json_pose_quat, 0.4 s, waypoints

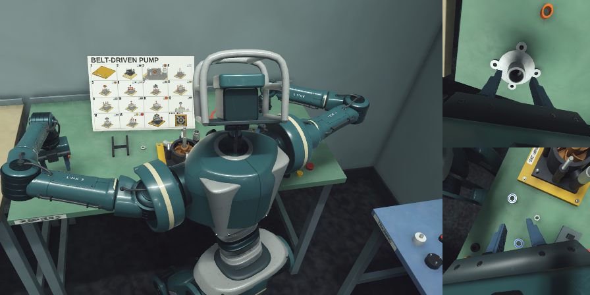R 285 -269 111, -14 44 -89, 95 31 0, 42. L 492 381 83, 1 0 -100, -16 -99 0, 59. Base. Camera -550 465 1082, 59 -44 -68, -54 -84 7
{"right": {"position": [0.285, -0.269, 0.111], "rotation": [0.190, -0.569, -0.788, -0.140], "gripper": 0.042}, "left": {"position": [0.492, 0.381, 0.083], "rotation": [0.000, 0.997, -0.079, 0.003], "gripper": 0.059}, "base": [0.000, 0.000, 0.000]}

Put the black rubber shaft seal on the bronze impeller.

{"right": {"position": [0.154, -0.357, 0.056], "rotation": [0.182, -0.624, -0.745, -0.151]}, "left": {"position": [0.493, 0.381, 0.083]}}
